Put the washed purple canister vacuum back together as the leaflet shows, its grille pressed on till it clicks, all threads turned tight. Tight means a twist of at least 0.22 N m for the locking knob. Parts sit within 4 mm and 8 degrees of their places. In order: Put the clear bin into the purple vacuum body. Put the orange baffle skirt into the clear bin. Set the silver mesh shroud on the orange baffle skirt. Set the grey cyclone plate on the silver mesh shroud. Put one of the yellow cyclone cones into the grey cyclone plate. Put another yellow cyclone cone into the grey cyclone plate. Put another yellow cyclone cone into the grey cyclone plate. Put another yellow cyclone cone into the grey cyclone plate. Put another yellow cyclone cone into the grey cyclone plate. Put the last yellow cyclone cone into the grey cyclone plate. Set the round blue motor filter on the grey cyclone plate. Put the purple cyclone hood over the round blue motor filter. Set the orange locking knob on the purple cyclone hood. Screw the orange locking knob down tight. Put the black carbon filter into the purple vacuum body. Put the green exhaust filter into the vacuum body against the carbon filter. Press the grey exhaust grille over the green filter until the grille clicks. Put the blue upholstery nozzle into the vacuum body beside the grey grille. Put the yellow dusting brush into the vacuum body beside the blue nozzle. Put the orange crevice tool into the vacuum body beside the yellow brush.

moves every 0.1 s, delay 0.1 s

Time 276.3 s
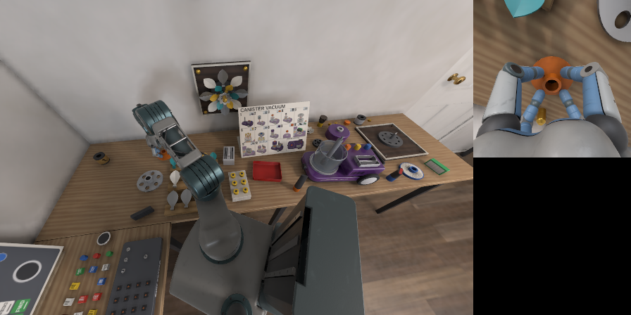C552 R386688412500600500402500519043t500469657i531500658m500532657r468500657e429588366 E431552

Rt500505500i494500500m500495500r504500500
Rt500504500i494500500m500495500r504500500
Rt500505500i494500500m500495500r504500500
Rt500505500i494500500m500495500r504500500
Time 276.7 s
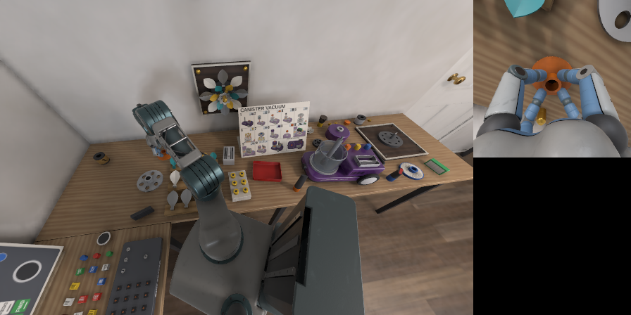C552 R386688412500600500402500519033t500475657i525500658m500526657r472500657e429588366 E431552

Rt500502500i494500500m500495500r504500501
Rt500499500i500500499m500500499r504500501
Rt500504498i494500497m500495497r503500498
Rt500509496i487500494m500488495r510500495
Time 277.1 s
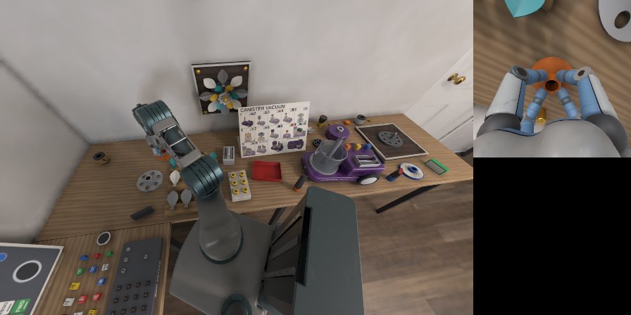C552 R386687412500600500402500519031t500475658i524500658m500526657r474500658e429588366 E431552

Rt500511496i484500493m500486494r512500494
R500498500e504501500
R501492498i486500494
R504483496
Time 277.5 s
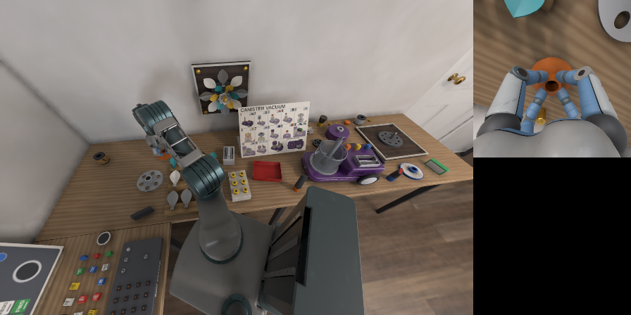C552 R386686411500600500402500519029t500477657i522500658m500525657r475500657e430587366 E431552

R509469489t500509496
R514457481
R518448476i485500493m500486494r512500494
R520444474t500510495i483500492m500484493r514500493
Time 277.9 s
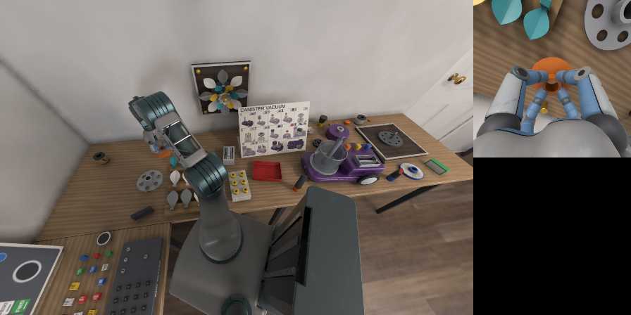C552 R391670405500600501402500519028t500477657i522500658m500525657r475500657e438573359 E431552

R521442473t500512495i482500491m500482492r516500493
R522442472i481500491r517500493
R521442472t500512495
R521442472m500482492
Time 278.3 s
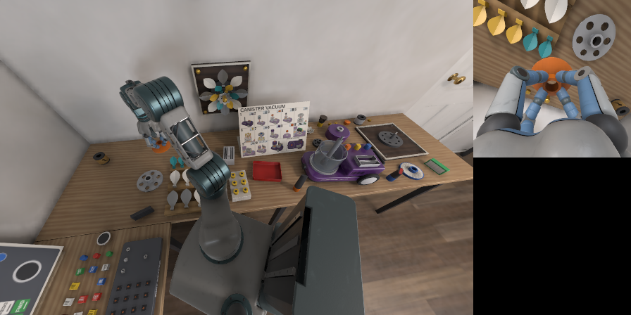C552 R400646393500600501402499519028t500477657i522500658m500524657r475500657e451558347 E431552

R521442472e533480474
R521444472
R520451476
R516461479
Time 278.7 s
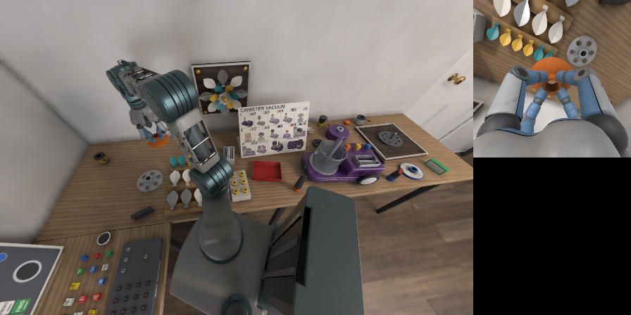C552 R408623382499600501402499519028t500477657i522500658m500524657r475500657e464551336 E431552

R511473485
R507483490
R503492495
hold
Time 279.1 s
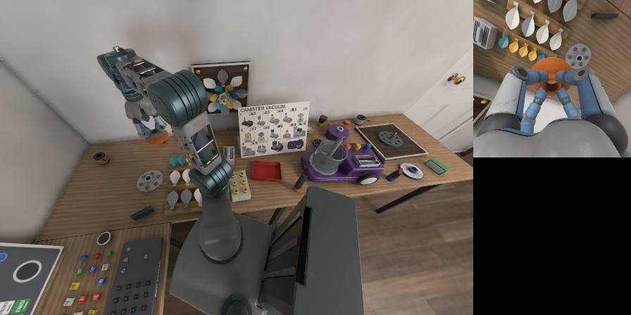C552 R412615378500600500402500519028t500477657i522500658m500524657r475500657e468549332 E431552

hold
hold
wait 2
R500500499
hold
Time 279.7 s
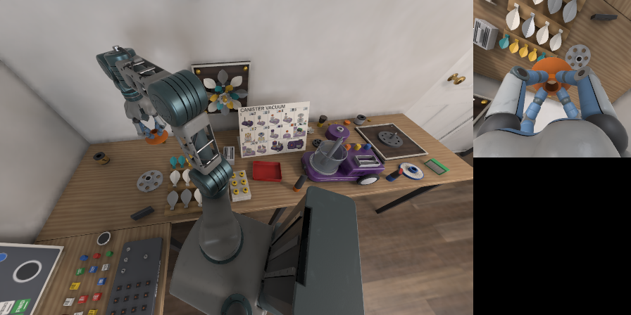C552 R412615378500600500402500519028t500477657i522500658m500524657r475500657e468549332 E431552

hold
R500500500
hold
B499500500
B491500500
B476500500
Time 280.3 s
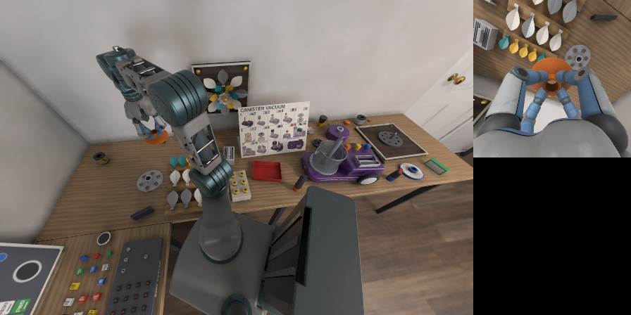C552 R412615377500600500402500519028t500477657i522500658m500524657r475500657e469549332 E431552

Rm501482492r517500492 B461500500
B452500500
Rt500508497i486500494m501488495r512500495 B451500500
Rm501488495r512500494 B456500500
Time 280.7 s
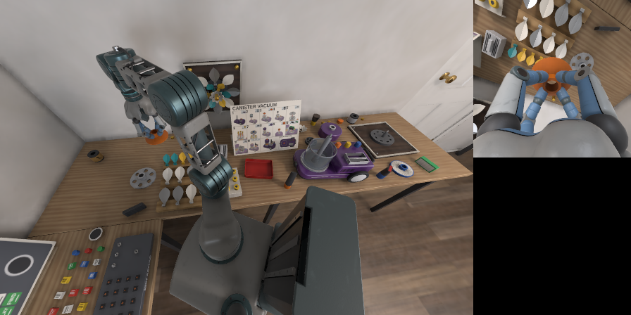C552 R412615377500600500402500519028t500477657i522500658m500524657r475500657e470549331 E431552

Rm501488495 B467500500
Rm501488495 B483500500
B493500503
B492500510
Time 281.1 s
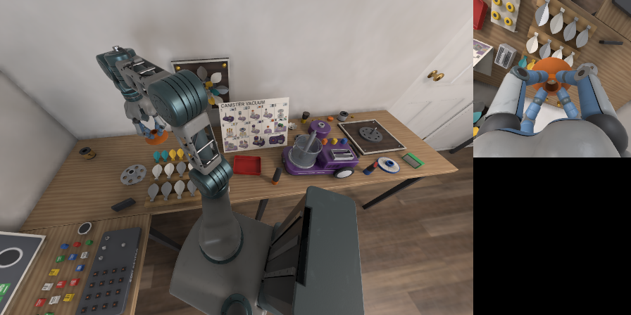C552 R412615377500600500402500519028t500477657i522500658m500525657r475500657e468549332 E431552

B483500520
B473499531
B464499540
R500500499 B457498546
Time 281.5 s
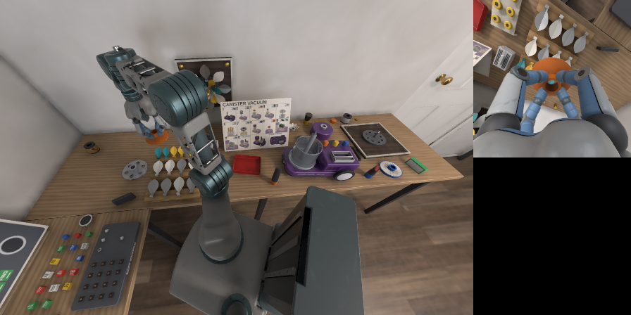C552 R412615377500600500402500519028t500477657i522500658m500525657r475500657e470549331 E431552

B451498553
R500499499 B446497560
Rm501488495 B441496565
Rm501488495 B436496569
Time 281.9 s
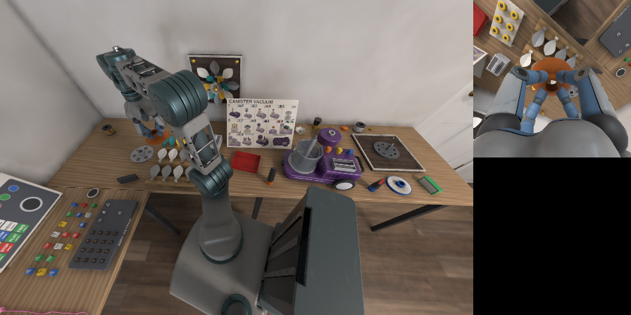C552 R412615377500600500402500519028t500477657i522500658m500525657r475500657e470549330 E431552

Rm501488495 B433496570
R501500500m501488495 B431495573
Rm501488495 B431495575
Rm501488495 B431495574
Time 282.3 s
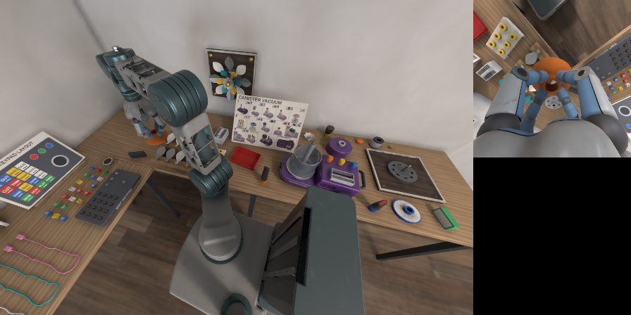C552 R412615377500600500402500519028t500477657i522500658m500525657r475500657e470549330 E431552

Rm501488495 B432495571
Rm501488495 B435495570
Rm502488495 B439496565
Rm502488495 B443496559
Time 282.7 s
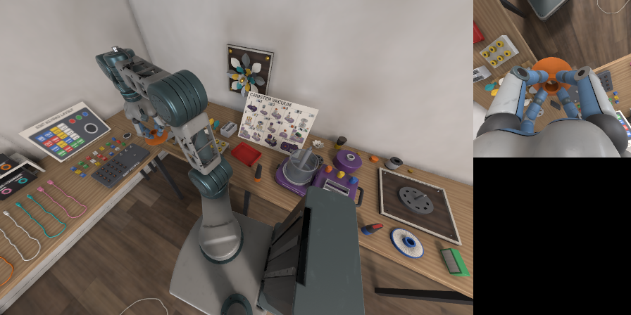C552 R412615377500600500402500519028t500477657i522500658m500525657r475500657e470549331 E431552

Rm502488495 B449497554
Rm502488495 B455497547
Rm502488495 B462498539
R500500501m502488495 B470498531
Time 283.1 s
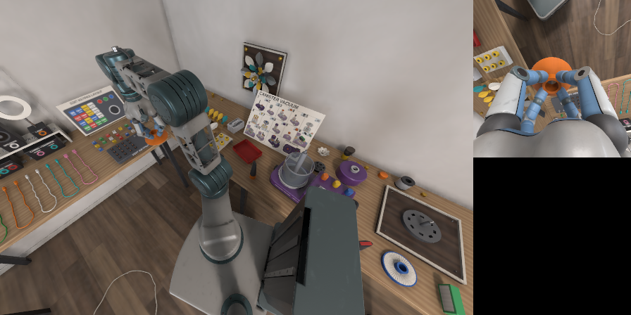C552 R412615377500600500402500519028t500477657i522500658m500525657r475500657e469549331 E431552

Rm502488495 B479499522
Rm502488495 B487499513
R500501502m502488495
Rm502488495 B495499499
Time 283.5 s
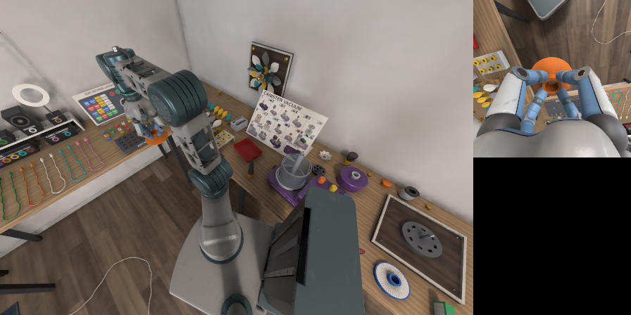C552 R412615377500600500402500519028t500477657i522500658m500525657r475500657e468549332 E431552

Rm502488495 B488499494
Rm502488495 B478499489
Rm502488495 B469500481
R501499499i486499493m502488495 B462500473
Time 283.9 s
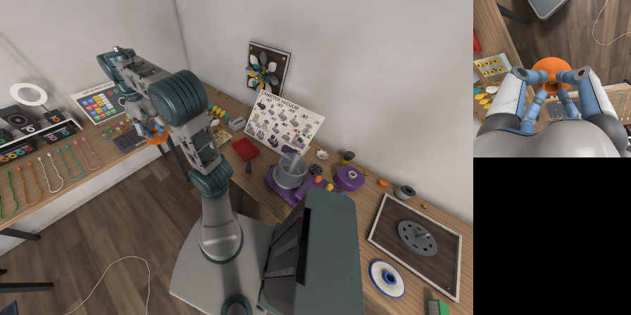C552 R412615378500600500402500519028t500477657i522500658m500525657r475500657e471549332 E431552

R502499500i486499493m502488495 B455501468
Ri486499493m502488495 B448502464
Rm502488496r512499495 B442502461
Ri486499494m502488496r512499495 B438503461
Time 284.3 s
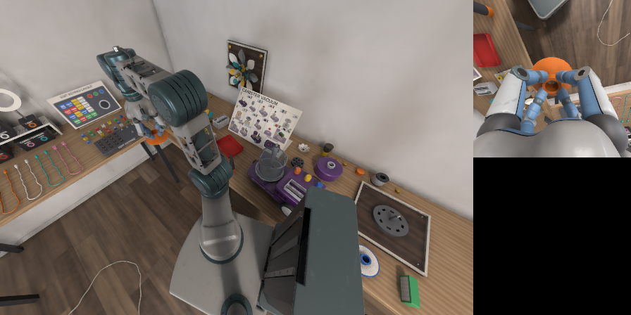C552 R412615378500600500402500519028t500477657i522500658m500525657r475500657e472549331 E431552

Rm502488495 B435503460
Ri486499494m502488495r512499495 B432504459
Rm502488495r512499495 B430504460
Rm502488495r512499495 B430504461
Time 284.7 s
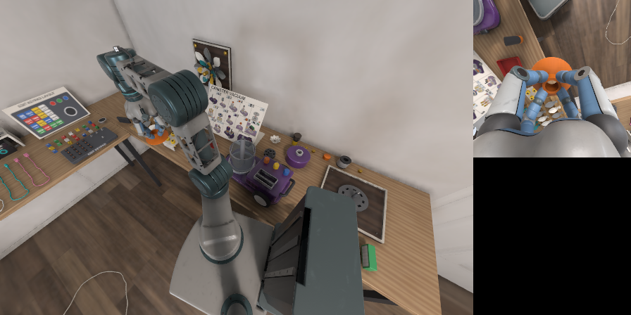C552 R412615378500600500402500519029t500477657i522500658m500525658r475500657e473549331 E431552

Rm502488495r512499495 B432504463
Rm502488495r512499495 B434503465
Rm502488495r512499495 B436503468
Rm502488495r512499495 B440503470
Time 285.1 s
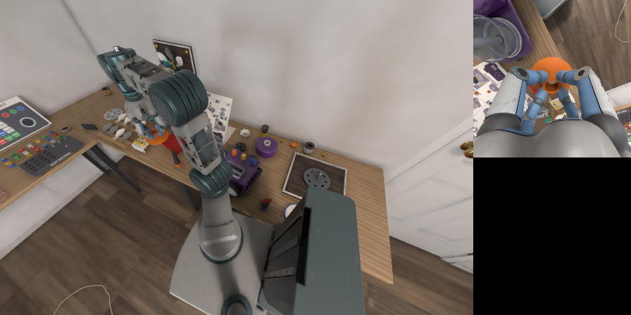C552 R412615378500600500402500519029t500477657i522500658m500525658r475500657e472549331 E431552

Rm502488495r512499495 B446503472
Rm502488495r512499495 B452502477
Ri485499493m502488495r512499495 B459502481
Ri485499493m502488495r512499495 B467502484
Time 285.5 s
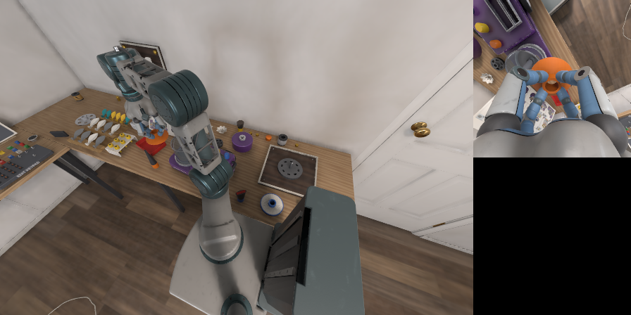C552 R412615378500600500402500519029t500477657i522500658m500525658r475500657e471549332 E431552

R498500500m502488495r512499495 B475501488
Rm502488495r512499495 B483501495
Rm502488495r512499495 B492501497
Rm502488495r512499495 B500501493
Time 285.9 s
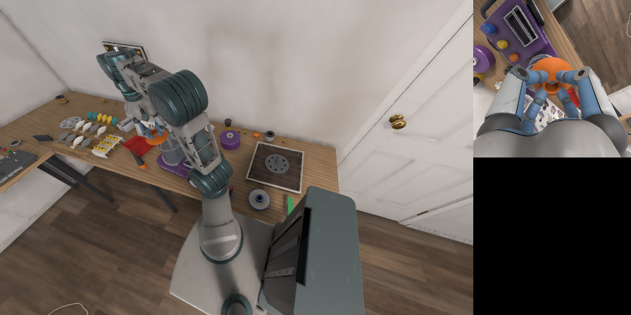C552 R412615378500600500402500519029t500477657i522500658m500525658r475500657e468549332 E431552

Rm502488495r512499495 B506501480
Rm502488495r512499495 B511501462
R501500501m502488495r512499495 B516500446
Ri485499493m502488495r512499495 B519500435
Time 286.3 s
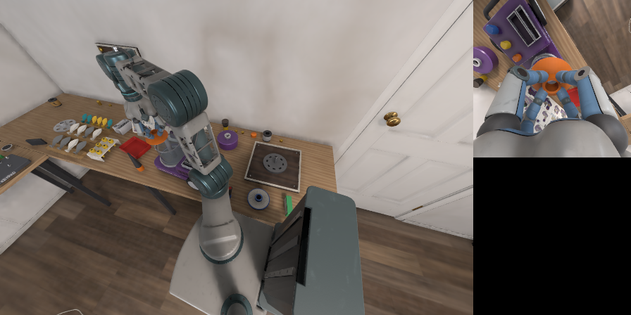C552 R412615377500600500402500519029t500477657i522500658m500525658r475500657e468549333 E431552

R501500501i485499493m502488495r512499495 B521499428
Ri485499493m502488495r512499495 B522499424
R501500501i485499493m502488495r512499495 B522499424
Ri485499493m502488495r512499495 B520499430
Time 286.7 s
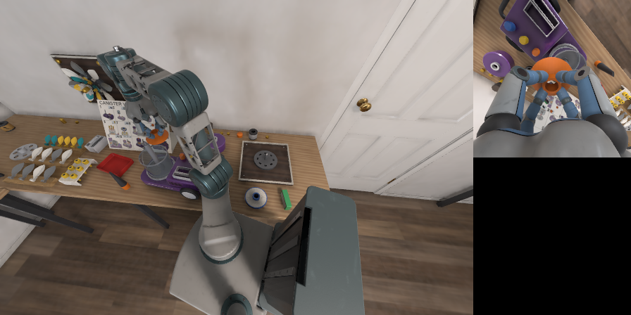C552 R413615378500600500402500519029t500477657i522500658m500525658r475500657e469549334 E431552

Ri485499493m502488495r512499495 B518499439
Ri485499493m502488495r511499495 B514500452
Ri485499493m502488495r511499495 B509500468
R500499498i485499493m502488494r511499495 B504500485
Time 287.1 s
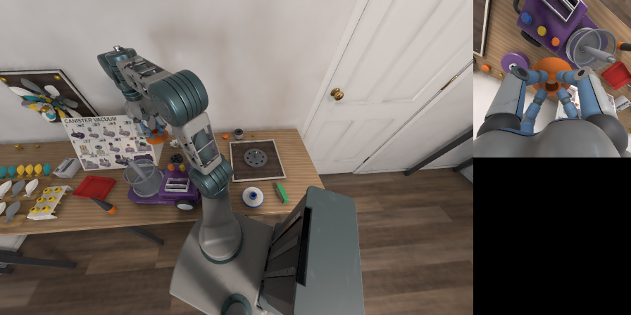C552 R413615378500600500402500519029t500477657i522500658m500525658r475500657e469549333 E431552

R499499498i485499493m502488494r511499495
Ri485499493m502488495r511499495
Ri485499493m502488495r511499495
Ri485499493m502488495r511499495
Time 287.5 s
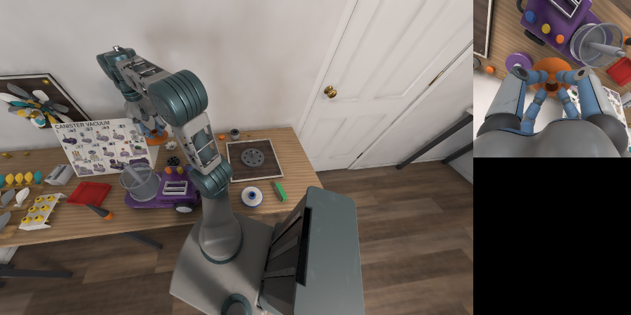C552 R412615378500600500402500519029t500477657i522500658m500525657r475500657e468549332 E431552

Ri485499493m502488495r511499495
Ri485499493m502488495r511499495
Ri485499493m502488495r511499495
Ri485499493m502488495r511499495
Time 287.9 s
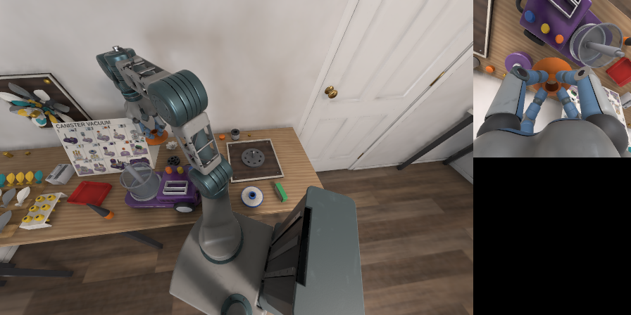C552 R412615378500600500402500519029t500477657i522500658m500525657r475500657e468549332 E431552

Ri485499493m502488495r511499495
Ri485499493m502488495r511499495
R498499497i485499493m502488495r511499495
R493497492i485499493m502488495r511499495
R485496482i485499493m502488495r511499495
R475497470i485499493m502488495r511499495
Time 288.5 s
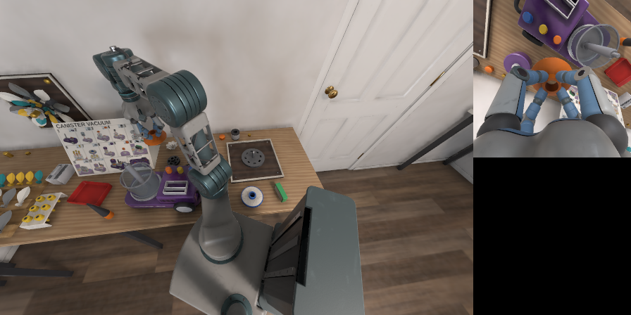C552 R409614374500600500402500519029t500477657i522500658m500525657r475500657e467549331 E431552

R467499460i485499493m502488495r511499495
R461500453t500509496i484499493m503487495r512499495
R461502453t500510496i483499492m503485494r514499494
R466503459t500512495i481499491m503483493r516499493
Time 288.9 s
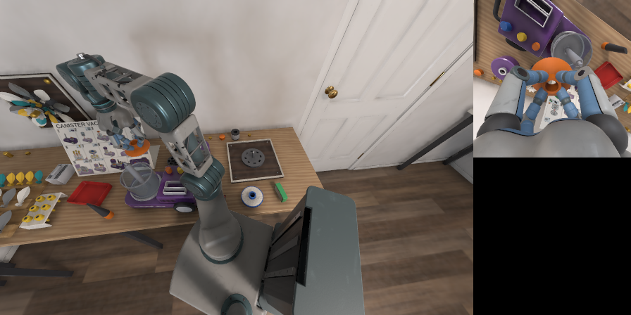C552 R394614356500600500402500519028t500477657i522500658m500525657r475500657e460549326 E431552

R475505469i480499490m503482492r517499492
R486509483i480499490m503482492r517499492
R495510493t500508496i485499493m503488495r511499495
R499506498i485499493m503488495r511499495
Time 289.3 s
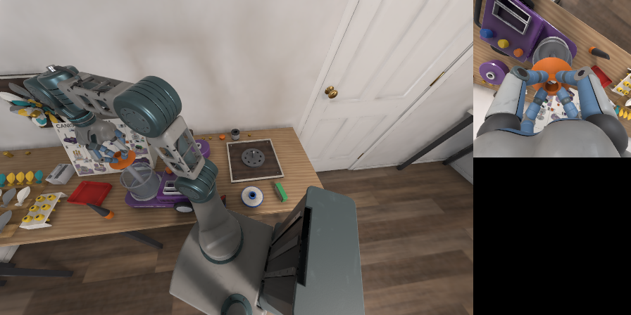C552 R387618347501600500402500519028t500477657i522500658m500524657r475500657e455549324 E431552

R500502500i485499493m503488495r511499495
Ri485499493m503488495r511499495
Ri485499493m503488495r511499495
R500500500i485499493m503488495r511499495
